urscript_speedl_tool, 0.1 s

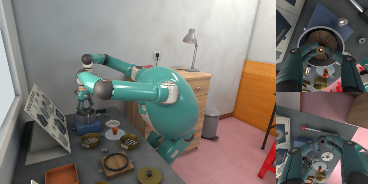R -331 406 1142, 0 100 1, 73 0 69, 17, tips 0 -17 145, 12 17 146, -12 16 146. L -308 469 958, 0 100 0, 56 0 83, 14, tips 0 15 144, 12 -15 145, -12 -17 146. Base. Camera 1348, 1 33 95, 100 -2 0

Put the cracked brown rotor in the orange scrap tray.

speedl(in_tool([0.000, 0.000, 0.000, 0.00, 0.00, 0.00]), a=5) # right
rq_move(252) # right
set_thumb([0.000, 0.000, 0.000]) # right
set_index([0.000, 0.000, 0.000]) # right
set_middle([0.000, 0.000, 0.000]) # right
speedl(in_tool([0.000, -0.001, -0.035, 0.00, 0.00, 0.00]), a=5) # left
rq_move(255) # left
set_thumb([0.000, 0.000, 0.000]) # left
set_index([0.000, 0.000, 0.000]) # left
set_middle([0.000, 0.000, 0.000]) # left
set_base([0.000, 0.000, 0.00])
